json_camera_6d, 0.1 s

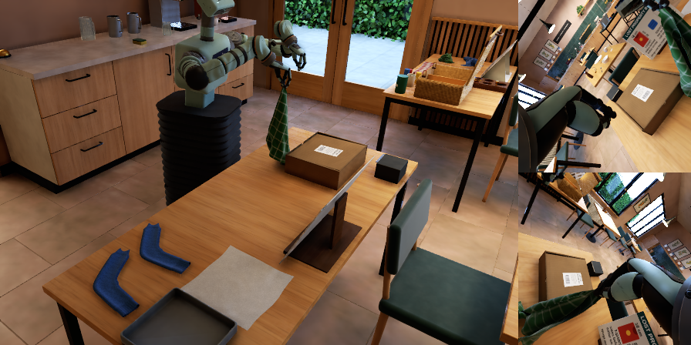R 103 -371 1760, 11 88 46, 99 -14 4, 0, tips 10 41 103, 17 35 103, 2 45 108. L 193 -500 1991, 10 88 46, -72 -25 65, 0, tips 12 -42 99, 22 -43 106, 2 -38 104. Base. Camera 968, 2 -87 -50
{"right": {"position": [0.103, -0.371, 1.760], "rotation": [-0.100, -0.453, 0.886, 0.989, -0.142, 0.039], "gripper": 0.000, "thumb": [0.010, 0.041, 0.103], "index": [0.017, 0.035, 0.103], "middle": [0.002, 0.045, 0.108]}, "left": {"position": [0.193, -0.500, 1.991], "rotation": [-0.691, 0.395, -0.606, -0.716, -0.255, 0.650], "gripper": 0.000, "thumb": [0.012, -0.042, 0.099], "index": [0.022, -0.043, 0.106], "middle": [0.002, -0.038, 0.104]}, "base": [0.000, 0.000, 0.000]}

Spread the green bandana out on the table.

{"right": {"position": [0.103, -0.371, 1.760], "rotation": [-0.100, -0.453, 0.886, 0.989, -0.143, 0.039], "gripper": 0.000, "thumb": [0.018, 0.072, 0.084], "index": [0.014, 0.017, 0.091], "middle": [0.005, 0.026, 0.097]}, "left": {"position": [0.193, -0.500, 1.991], "rotation": [-0.691, 0.395, -0.606, -0.716, -0.255, 0.650], "gripper": 0.000, "thumb": [0.009, -0.038, 0.100], "index": [0.022, -0.042, 0.106], "middle": [0.002, -0.041, 0.105]}, "base": [0.000, 0.000, 0.000]}
